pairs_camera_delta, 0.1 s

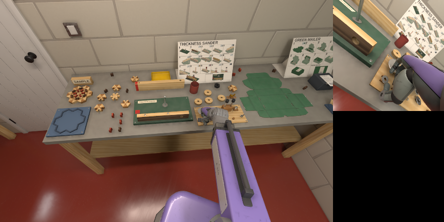R 230 54 969, 0 60 80, -9 -79 60, 14, tips 17 24 104, 17 70 105, 6 36 86, -9 32 78, -19 32 70. Base. Camera 829, 0 -60 -80

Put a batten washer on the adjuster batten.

position x=+0 y=+0 z=+0 rotation rx=-0.1 ry=+0.2 rz=-0.2 grip=+1 thumb thumb_x=+0 thumb_y=+0 thumb_z=+0 index index_x=+0 index_y=+0 index_z=+0 middle middle_x=+0 middle_y=+0 middle_z=+0 ring ring_x=+0 ring_y=+0 ring_z=-1 little little_x=+1 little_y=+0 little_z=+0 | base forward=+0 left=+0 turn_left=+0.0
